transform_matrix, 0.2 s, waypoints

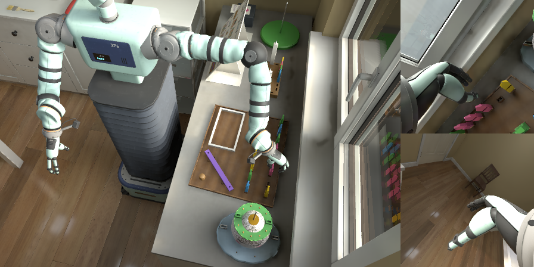R 457 -100 293, 0 0 -100, 100 0 0, 81, tips 13 -10 103, 18 89 104, 3 90 105. L 269 697 190, -2 0 -100, -11 -99 0, 26, tips 13 -20 105, 18 -59 106, 4 -59 106. Base. Camera 889 566 1405, -50 -14 -85, -22 97 -3
right matrix: 0.000 1.000 -0.003 0.457 1.000 0.000 -0.002 -0.100 -0.002 -0.003 -1.000 0.293; gripper: 0.081; thumb: 0.013 -0.010 0.103; index: 0.018 0.089 0.104; middle: 0.003 0.090 0.105
left matrix: 0.993 -0.113 -0.019 0.269 -0.113 -0.994 0.002 0.697 -0.019 0.000 -1.000 0.190; gripper: 0.026; thumb: 0.013 -0.020 0.105; index: 0.018 -0.059 0.106; middle: 0.004 -0.059 0.106
base: 0.000 0.000 0.000

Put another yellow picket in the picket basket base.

right matrix: 0.000 1.000 -0.002 0.457 1.000 0.000 -0.003 -0.100 -0.003 -0.002 -1.000 0.293
left matrix: 0.997 -0.078 -0.003 0.307 -0.078 -0.997 -0.004 0.691 -0.003 0.004 -1.000 0.170; middle: 0.003 -0.059 0.106
